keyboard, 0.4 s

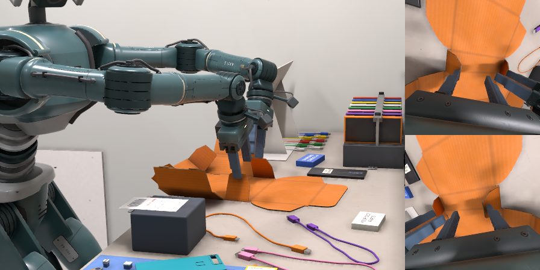R 82 358 1469, 14 94 31, -38 34 -86, 63. L 121 349 1568, -13 93 -33, -37 -36 -86, 59. Base. Camera 432, -1 19 98, 100 3 0

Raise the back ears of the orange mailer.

R> f33 w1 x17 L> f33 s1 x13
